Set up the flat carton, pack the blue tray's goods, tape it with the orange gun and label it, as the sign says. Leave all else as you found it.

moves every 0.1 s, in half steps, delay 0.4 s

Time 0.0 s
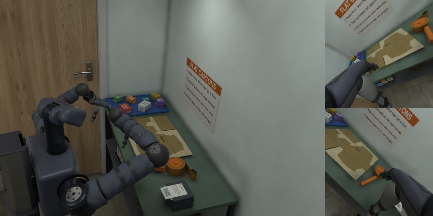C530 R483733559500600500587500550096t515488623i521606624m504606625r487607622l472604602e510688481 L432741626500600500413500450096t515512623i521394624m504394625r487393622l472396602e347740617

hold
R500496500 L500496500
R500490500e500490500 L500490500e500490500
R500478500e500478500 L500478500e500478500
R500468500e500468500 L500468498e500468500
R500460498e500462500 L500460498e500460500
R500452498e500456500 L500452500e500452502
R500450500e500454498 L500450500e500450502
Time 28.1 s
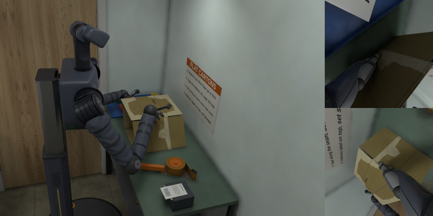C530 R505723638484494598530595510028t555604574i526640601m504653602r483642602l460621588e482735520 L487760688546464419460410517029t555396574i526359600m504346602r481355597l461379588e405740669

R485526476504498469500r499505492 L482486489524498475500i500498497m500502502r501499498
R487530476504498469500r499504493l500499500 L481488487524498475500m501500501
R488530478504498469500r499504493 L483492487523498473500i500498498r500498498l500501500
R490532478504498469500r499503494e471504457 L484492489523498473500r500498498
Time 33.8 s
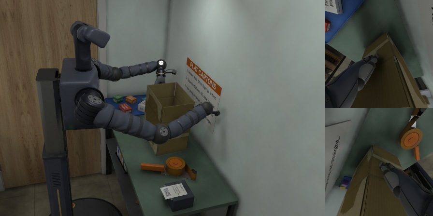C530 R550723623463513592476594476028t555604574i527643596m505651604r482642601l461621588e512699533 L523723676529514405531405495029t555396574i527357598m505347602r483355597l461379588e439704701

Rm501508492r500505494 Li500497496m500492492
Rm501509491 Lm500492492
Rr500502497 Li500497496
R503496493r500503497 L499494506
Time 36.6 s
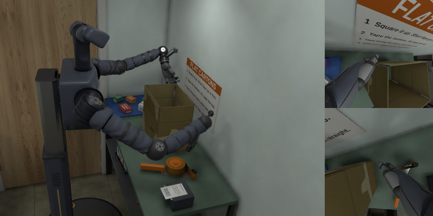C530 R547739595430538560547588499029t555604574i527643596m505653602r483645597l461620588e509705512 L525706691479538410433427486028t555396574i527360601m505347603r483355597l461379588e446693704

R497512493504482479500 L503490495510524476500
R496512491504482479500 L501490496507524474500
R494510491502480481500 L501492496507526474500
R495510493502480481500 L501492496508526476500
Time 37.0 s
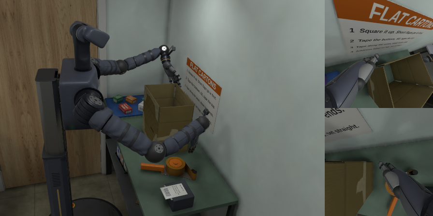C530 R547742592429547551560580509029t555604574i527643596m505653602r483645597l461620588e508706509 L525705691470548417418443496028t555396574i527359601m505347603r483355597l461379588e448692703

R495510495504482481500e495500485 L501492494508526476500
R497512493504482479500e494500481 L501492494507526474500
R496510491504482479500 L500492492507524474500
R495510493504482481500 L498492492507524474500
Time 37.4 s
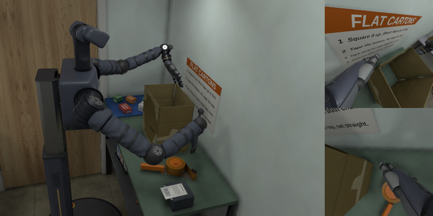C530 R546744590430557542569570520029t555604574i527643596m505653602r483645597l461620588e507707506 L525703691465559427409459510028t555396574i527359601m505347603r483355597l461379588e450692702

R495510493504482481500 L499492494507526474500
R495510493502482481500 L499492494508526476500
R495510493502482481500 L498492492508526476500
R495510493504482479500 L498492490507526474500l500501501
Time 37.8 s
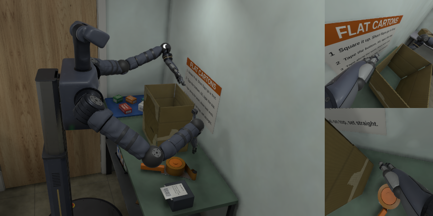C530 R545747588434566535575558532029t555604574i527643596m505653602r483645597l461620588e506707503 L526702690465570437406476526028t555396574i527359601m505347603r483355597l461379588e451691701

R496512491504482479500 L496492491507524474500l500498497
R494512491504480481500 L496492491508524476500
R492512491504482481500 L496492491508526476500
R494512491504482479500 L496494489507526474500
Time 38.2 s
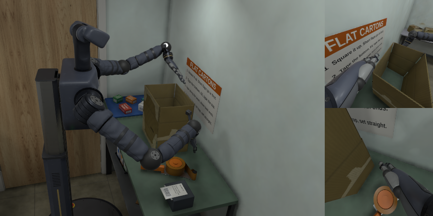C530 R544750587440575528577546544029t555604574i527643596m505653602r483645597l461620588e504708500 L525701689467579449410491543028t555396574i527359601m505347603r483355597l461379588e452691701

R494514491504482479500 L495494487507526474500l499498497
R492514489502482481500 L493494487508526476500
R492514489502482481500 L493492487508526476500e493500503
R494516489504482481500 L493492487507524474500
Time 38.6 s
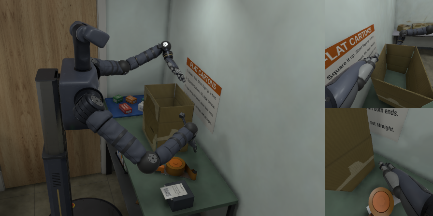C530 R543753585449583522576532556029t555604574i527643596m505653602r483645597l461620588e502710496 L525699687475588459420504559028t555396574i527359601m505347603r483355597l461379588e452692701

R491518487504480481500 L491494487507524474500
R491518485502482479500 L489494486508526476500
R491520485502482479500 L489494486508526476500
R491522485504482481500 L489494484508526476500e487498507
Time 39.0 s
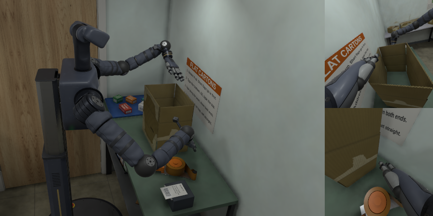C530 R542756582459589518571520567029t555604574i527643596m505653602r483645597l461620588e499711492 L524698684485594469434514574028t555396574i527359600m505347603r483355597l461380589e451693701

R489524486504480481500 L486494482510526476500e480494512
R491522483502482481500 L487494484508522478500e483498509
R494514489 L492496491504512487500e493502503
R499504496502498498500 Le498500500
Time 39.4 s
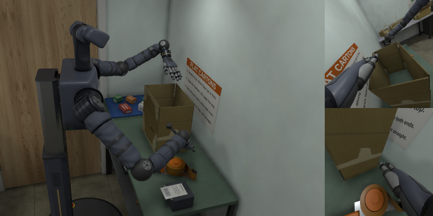C530 R541760579471594515563507577029t555604574i527643596m505653602r483645597l461620588e496712488 L523697682498597476453520586028t555396574i527359600m505347603r483355597l461380589e450694701

L500500500500502500500
hold
hold
hold
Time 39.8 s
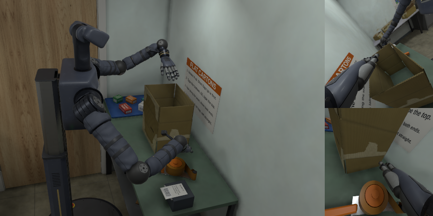C530 R540764577479597514556500583029t555604574i527643596m505653602r483645597l461620588e492713484 L521696679507598480468521592028t555396574i527359600m505347603r483355597l461380588e446694703

Rt516489504i499498502m500499501r500499500 L500500500
Rt530460519i497494506m500496502r501497502l501500499
Rt522426534i495490509m500485506r502494504l503502498
Rt485401538i495489508m499480505r504489506l506504496
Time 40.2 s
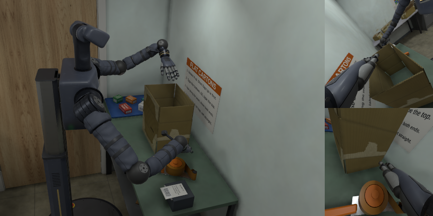C530 R540764577479597515556500583029t555604574i527643596m505653602r483645597l461620588e492713484 L521696679507598480468521592028t555396574i527359600m505347603r483355597l461380588e446693703

Rt441399520m499486502r504489505l507505495
Rt438431503l505504495
Rt457463491m500497500
Rt481484490
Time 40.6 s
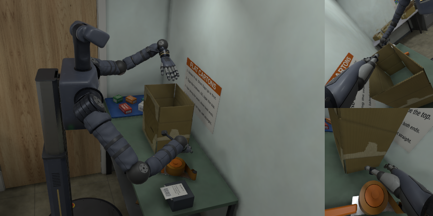C530 R540764577478597515556500583070t584555599i523635604m505643607r484640601l463620589e492713484 L521696679507598480468521592028t555396574i527359600m505347603r483355597l461379588e447693703

hold
R498502500m500499500
R498526502
R498554502500498500500
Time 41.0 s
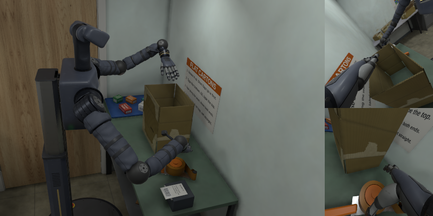C530 R540764577478597515556500583096t520469613i521630607m504632608r487631605l469624585e492713484 L521696679507598480468521592028t555396574i527359600m505347603r483355597l461379588e447693703

R500564502
R500558502
R500536500
R500512500
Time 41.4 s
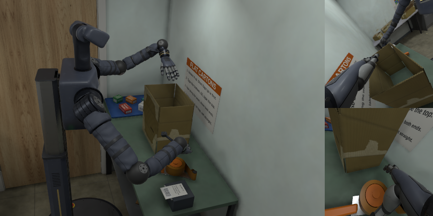C530 R540768577478597515556500583096t515464607i521630607m504630608r487631605l470623585e492714484 L521696679507598480468521592028t555396574i527359600m505347603r483355597l461379588e447693703

Ll500501500
hold
Rt500503503i500497503m500497503r500496503l501496504 Li500497497l500498497
Rt500510509i500488510m500488510r500488510l502489511 Ll499496495
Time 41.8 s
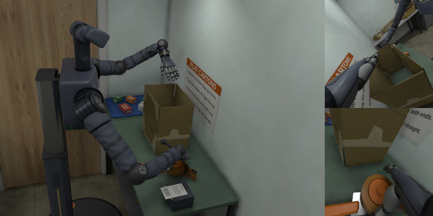C530 R540778577478597515555500584096t515464607i521630607m504630608r487631605l470623585e490718488 L521696679507598480468521592028t555396574i527359600m505347603r483355597l461379588e447693703

Rt500512510m500488510r500488510l502488511 Li500497496
Rt500510507i500487509m500487509r500488509l501488510
Rt500507504i500487508m500487508r500487508l500489508 Li500500499
Rt500505503i500488508m500487507r500487507l500487507 Li500501501
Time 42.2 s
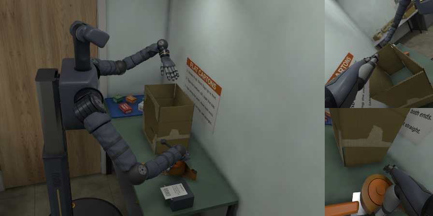C530 R540778577478597514555500584096t515465608i521629608m504629610r487629606l470620589e490718488 L521696679507598480468521592029t555396574i527357598m505347603r483355597l461381590e447693703

Rt500505502i500490506m500488504r500488505 Li500501501
Rt500505503i500488504m500488502r500488502l500495503
Rt500508504i500499500m500489500r500488500
Rt500500501i500502499m500494500r500496500
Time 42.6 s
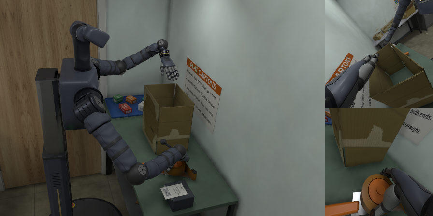C530 R540778577478597514555500584096t515477617i521612620m504612622r488613618l472604603e490718488 L521696679507598480468521592030t555396574i527356596m505347603r483355597l461380589e447693703

Rt500509503i500500501m500498500r500498500l500501500
Rt500521505i500491503m500494500r500499500
Rt499532506i499483505m500490501r500496500
Rt499532505i499481505m500486501r500494501
